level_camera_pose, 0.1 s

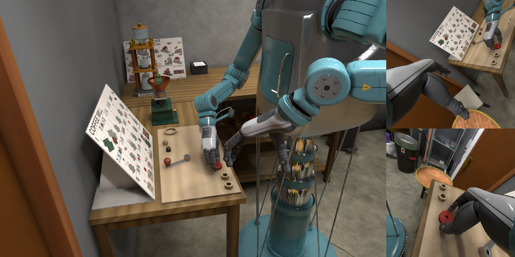R 52 564 817, 20 98 -6, -27 0 -96, 22, tips 15 19 124, 15 69 126, 7 44 74. L 121 347 498, 0 100 0, 93 0 -36, 96, tips 15 12 123, 21 -106 124, 4 -106 125. Base. Camera 588, -2 46 89, 100 5 0
R513641454520598494473500404022t500500500i500500500m500500500 L530587374500600500593500464096t500500500i500500500m500500500 B500500500

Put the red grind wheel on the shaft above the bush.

R513641454520598494473500404007t500511498i501489497m500500497
